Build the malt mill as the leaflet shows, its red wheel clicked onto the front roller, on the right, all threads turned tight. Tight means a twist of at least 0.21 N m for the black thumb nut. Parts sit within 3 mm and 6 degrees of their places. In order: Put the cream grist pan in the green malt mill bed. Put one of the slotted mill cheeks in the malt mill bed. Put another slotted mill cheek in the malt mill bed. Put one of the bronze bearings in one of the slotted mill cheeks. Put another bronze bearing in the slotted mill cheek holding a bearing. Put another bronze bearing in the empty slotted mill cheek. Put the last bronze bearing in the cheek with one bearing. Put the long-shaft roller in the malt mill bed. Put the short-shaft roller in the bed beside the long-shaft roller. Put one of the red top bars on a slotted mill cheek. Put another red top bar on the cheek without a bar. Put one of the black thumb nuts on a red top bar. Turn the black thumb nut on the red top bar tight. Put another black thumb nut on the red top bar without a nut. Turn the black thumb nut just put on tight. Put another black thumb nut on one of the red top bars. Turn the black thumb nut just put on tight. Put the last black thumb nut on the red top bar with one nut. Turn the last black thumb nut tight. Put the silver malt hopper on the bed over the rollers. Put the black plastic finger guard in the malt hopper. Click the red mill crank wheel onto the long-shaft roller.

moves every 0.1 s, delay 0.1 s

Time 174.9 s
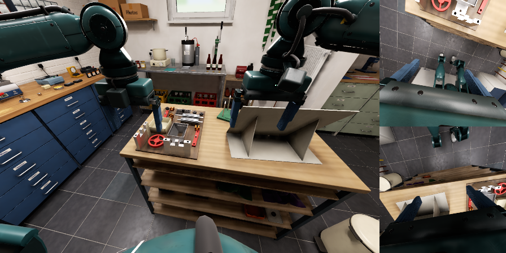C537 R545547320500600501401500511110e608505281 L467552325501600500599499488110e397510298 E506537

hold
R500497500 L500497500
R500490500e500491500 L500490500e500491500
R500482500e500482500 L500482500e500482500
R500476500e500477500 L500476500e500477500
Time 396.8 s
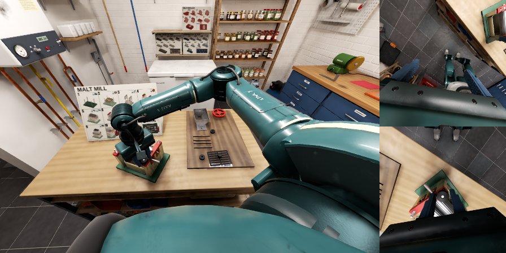C542 R457606323499600501438500422035e528538344 L408549257500600500586500552110e376519193 E468543

R500500500500451500500
R500500500500469500500
hold
R500500500500498499500
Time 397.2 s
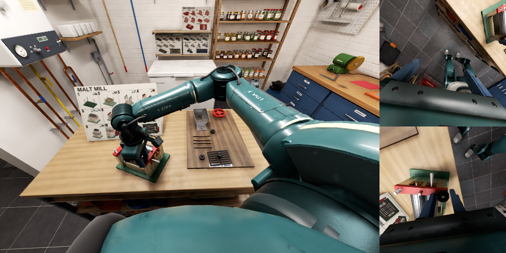C542 R457606323499600501499501400035e528538344 L408549257500600500586500552110e376519193 E468543

R500500500500500500465
R500500500
hold
hold
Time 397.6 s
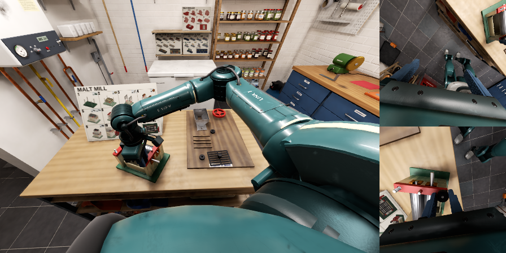C542 R457606323499600501500501400028e528538344 L408549257500600500586500552110e376519193 E468543

R500500500500504500500
R500500500500522500500
R501500501500542500500
R501500501500551500500
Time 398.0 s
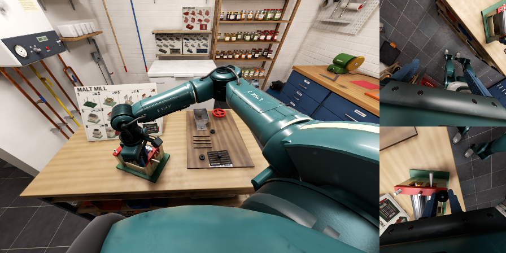C542 R457606323499600501487501401027e528538344 L408549257500600500586500552110e376519193 E468543

R501500500500553500500
R501500500500553500500e499497500
R501500500500553500500
R501500500500553501500
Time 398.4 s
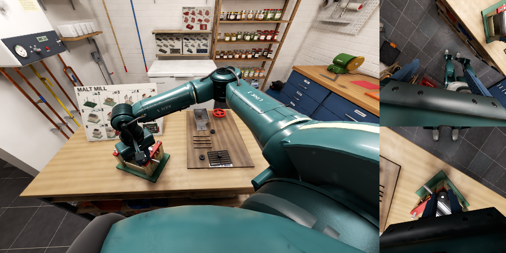C542 R457606323500600501421500439027e528538344 L408549257500600500586500552110e376519193 E468543

R501500500501554501500
R501500500501554500500
R500500500500553500500
R500500500500553500500
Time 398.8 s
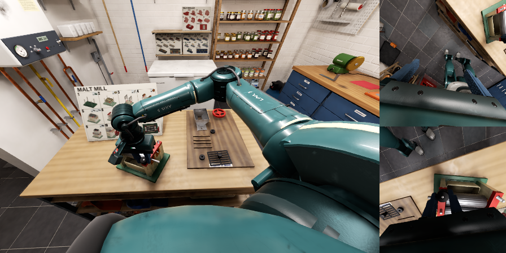C542 R458606323500600501401500514027e529539344 L408549257500600500586500552110e376519193 E468543

R500500500500553501500
R500500500501553501500
R500500500501553500500
R500500500501553500500e500500500
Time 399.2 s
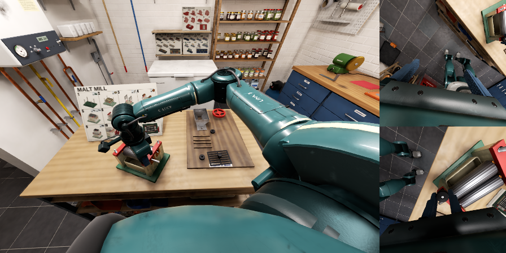C542 R458606323500600501440499580027e529540344 L408549257500600500586500552110e376519193 E468543

R500500500501553501500
R500500500501553501500
R499500500501553500500e499498500
R499500500501554500500
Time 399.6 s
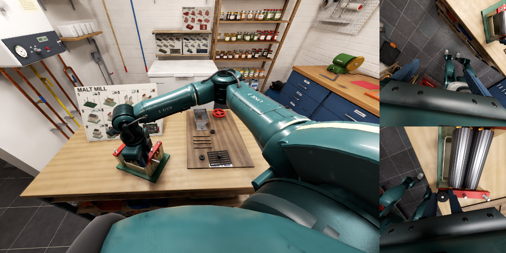C542 R458607323499600500515500599027e529541344 L408550257500600500586500552110e376519193 E468543

R499500500501554500500
R499500500501553500500
R499500500501553500500
R499500500501553500500
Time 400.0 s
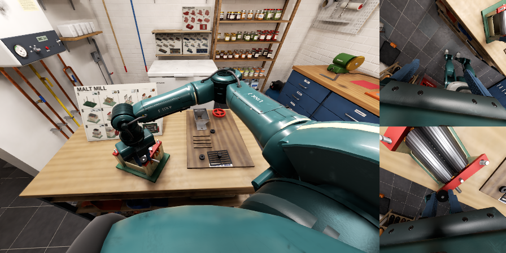C542 R458606322499600500581500558027e529540344 L408549257500600500586500552110e376518193 E468543

R499500500501553500500
R500500501501553500500
R500500501501553500500
R500500501500554500500
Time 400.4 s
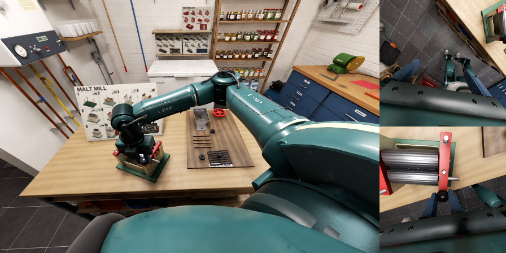C542 R458606322499600501599501483027e529542344 L408549257500600500586500552110e376518193 E468543

R500500501500550500500e500498500
R500500501500531500500
R500500500500511500500
hold
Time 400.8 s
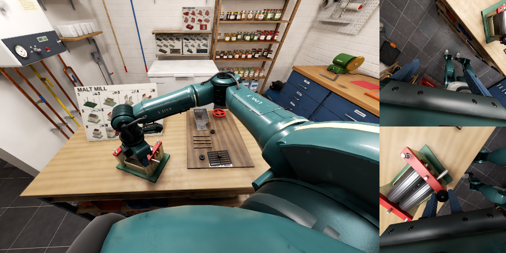C542 R457607323499600500568501426027e529542344 L408549257500600500586500552110e376519193 E468543

hold
R500500500500500500510
R500500501500500500508
hold
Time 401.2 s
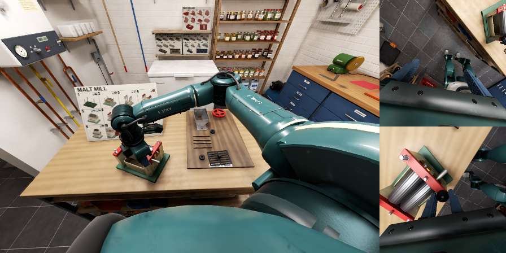C542 R457607323499600501566501425033e529542344 L408550257500600500586500552110e376519193 E468543

hold
R500500499500496500500
R501500499500478500500
R501500500500458500500
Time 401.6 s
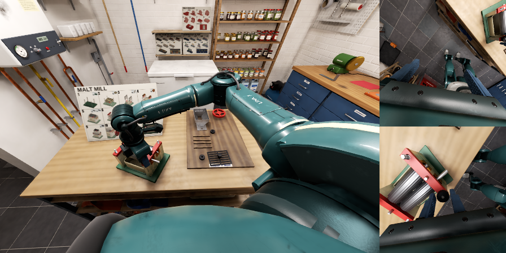C542 R457607323499600501571501429035e529542344 L408549257500600500586500552110e376519193 E468543

R500500500500449500500
R500500500500447500500
R500500500500447500500
R500500500500447500500
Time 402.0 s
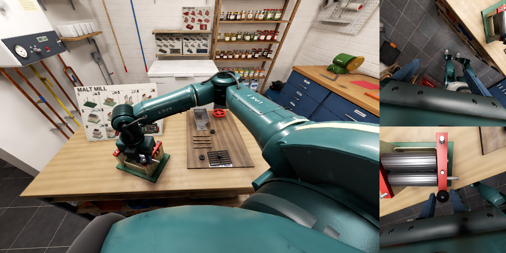C542 R458607323499600501600501497035e529542344 L408549257500600500586500552110e376519193 E468543

R500500500500447500500
R500500500500447499500
R500500500500447499500
R500500500500447500500
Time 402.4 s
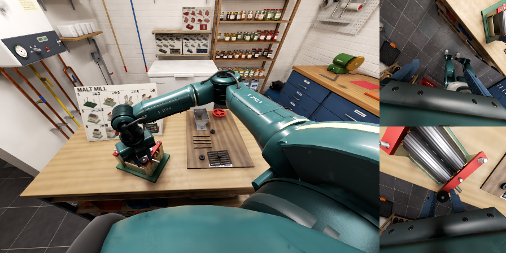C542 R458607323500600501573499569035e529541344 L408549257500600500586500552110e376519193 E468543

R501500500500447500500
R501500501500446500500e499494500
R500500501499447500500
R500500500499447500500
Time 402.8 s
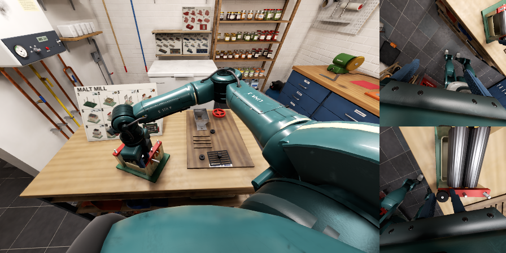C542 R458606323499600501501499600035e529540344 L408549257500600500586500552110e376519193 E468543

R500500500500447500500
R500500500500447500500
R499500500500447499500
R499500501500447499500
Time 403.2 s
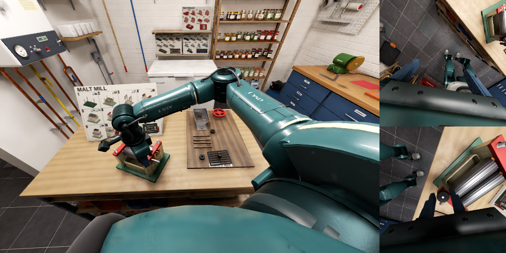C542 R458606323499600501430499571035e529539344 L408549257500600500586500552110e376519193 E468543

R500500501500446500500
R500500500499447500500
R500500500500447500500
R499500500500447500500
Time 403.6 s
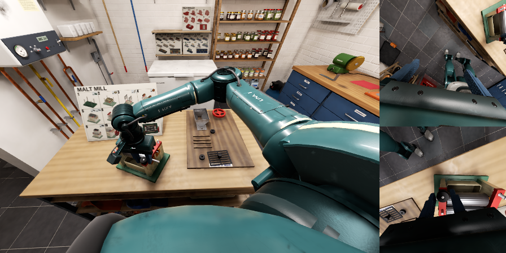C542 R458606323499600501400499500035e529539344 L408549257500600500586500552110e376519193 E468543

R500500500500447499500e499495500
R500500500500447499500
R500500500500447500500
R500500499499447500500
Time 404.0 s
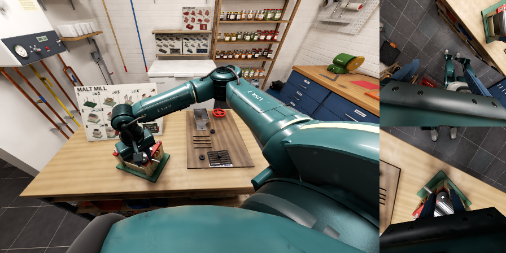C542 R458606323499600501430501429035e528538344 L408549257500600500586500552110e376519193 E468543

R500500499499446499500
R500500500500450499500
R500500500500469500500
R500500500500489500500
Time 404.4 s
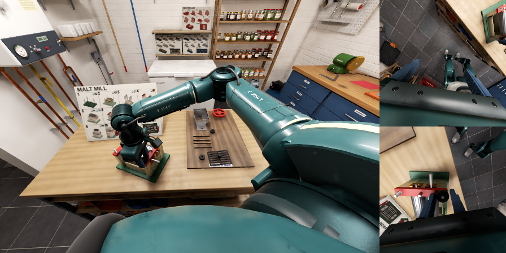C542 R458606323500600501496501400035e528538344 L408549257500600500586500552110e376519193 E468543

hold
R500500500500500500465
hold
hold
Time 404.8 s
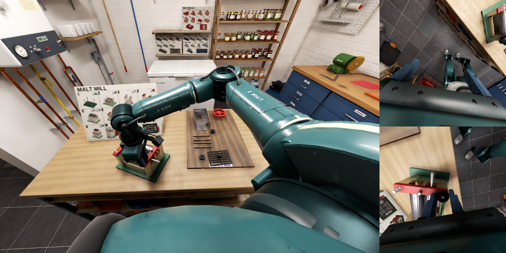C542 R457606323500600501501501400027e528538344 L408549257500600500586500552110e376519193 E468543

hold
R500500500500504500500
R500500500500522500500
R500500501500542500500
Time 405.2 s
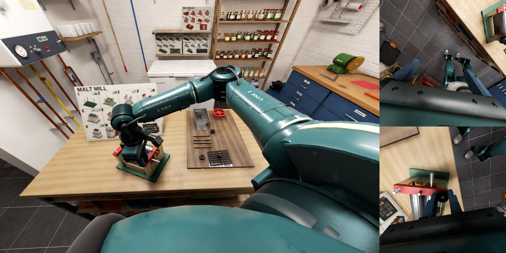C542 R457606323500600501494500400026e528538344 L408549257500600500586500552110e376519193 E468543

R500500501501552500500
R500500501501553500500e500499500
R500500501501553500500
R500500501501553500500
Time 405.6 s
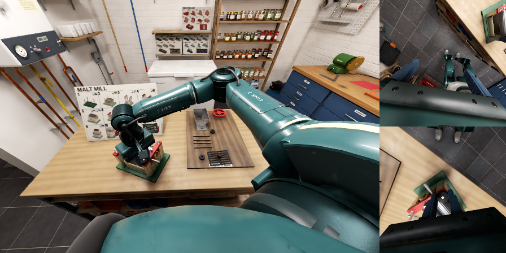C542 R457607323500600500428500431026e528539344 L408549257500600500586500552110e376519193 E468543

R500500501501553500500
R500500501501553500500e499497500
R500500500501554500500
R501500500501554500500
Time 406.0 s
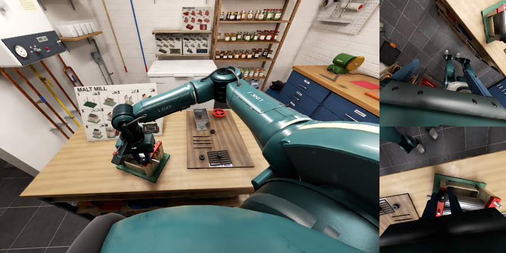C542 R458606323499600500400499503026e529539344 L408549257500600500586500552110e376519193 E468543

R501500500501553500500
R500500500501553500500
R500500500501553500500
R500500500501553500500
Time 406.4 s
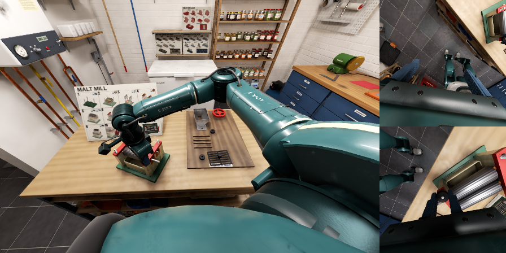C542 R458606323499600500433499574026e529539344 L408549257500600500586500552110e376519193 E468543

R500500500501553500500
R500500500501553500500
R500500500501553500500e500500500
R500500500501553500500
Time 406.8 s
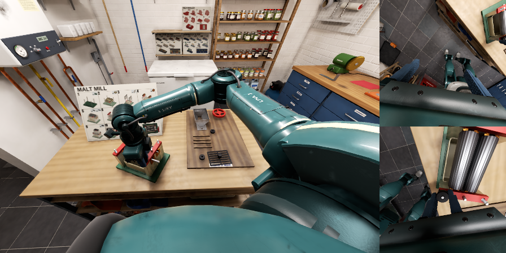C542 R458607323499600500505500600026e529540344 L408549257500600500586500552110e376519193 E468543

R500500500501554500500
R500500500501554500500
R500500500501553500500e500500500
R500500500501553500500
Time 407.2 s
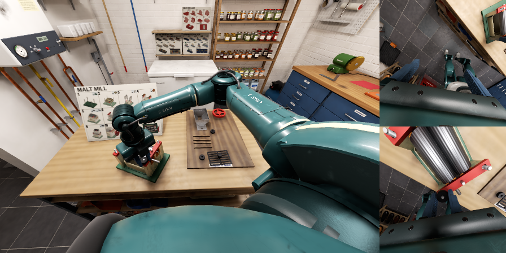C542 R458607323499600500575501566026e529542344 L408549257500600500586500552110e376519193 E468543

R500500500501553500500
R500500500501553499500
R500500500501554499500e499498500
R500500500500554500500
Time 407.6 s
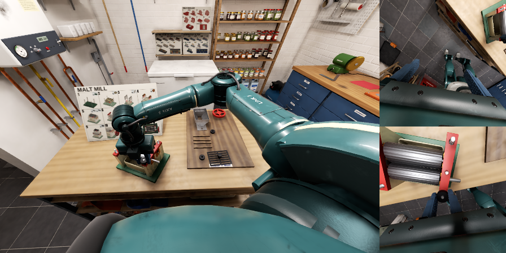C542 R458607323499600501600501493026e529542344 L408550257500600500586500552110e376519193 E468543

R500500500500553500500
R500500500500549500500
R500500500500531500500
R500500500500512500500
